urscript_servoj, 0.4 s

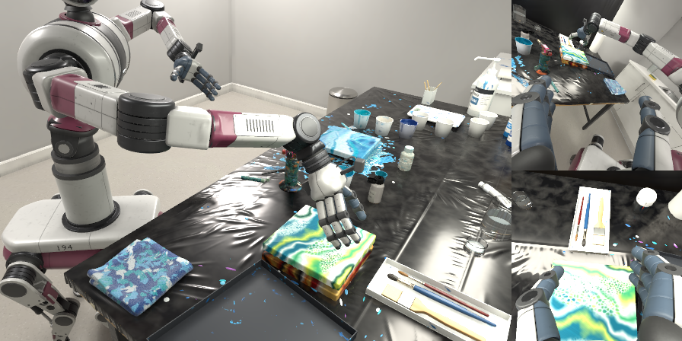R joints 108 50 73 69 56 63 -23, 771 -532 891, 47 -48 -74, -60 -79 13, 102, tips 0 -61 145, 23 59 147, 0 59 147, -23 59 147. L joints 130 70 51 144 34 -5 -15, 427 54 1021, 24 -95 -22, -84 -32 44, 126, tips 0 76 145, 23 -74 147, 0 -74 147, -23 -74 147. Torso joints 139. Camera 471 -1117 1396, 12 85 -51, 99 -12 3
servoj([1.8905, 0.8778, 1.2811, 1.2052, 0.9696, 1.1058, -0.4082]) # right
rq_move(48) # right
set_thumb([0.000, -0.061, 0.145]) # right
set_index([0.023, 0.059, 0.147]) # right
set_middle([0.000, 0.059, 0.147]) # right
set_ring([-0.023, 0.059, 0.147]) # right
servoj([2.2713, 1.2137, 0.8870, 2.5117, 0.5901, -0.0792, -0.2580]) # left
rq_move(0) # left
set_thumb([0.000, 0.076, 0.145]) # left
set_index([0.023, -0.074, 0.147]) # left
set_middle([0.000, -0.074, 0.147]) # left
set_ring([-0.023, -0.074, 0.147]) # left
set_torso([0.139])

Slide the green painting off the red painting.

servoj([1.7618, 0.6952, 1.3095, 0.7062, 1.1228, 0.8854, -0.6813]) # right
rq_move(52) # right
set_thumb([0.000, -0.061, 0.144]) # right
set_index([0.023, 0.059, 0.146]) # right
set_middle([0.000, 0.059, 0.146]) # right
set_ring([-0.023, 0.059, 0.146]) # right
servoj([2.2713, 1.2139, 0.8860, 2.5113, 0.5895, -0.0812, -0.2583]) # left
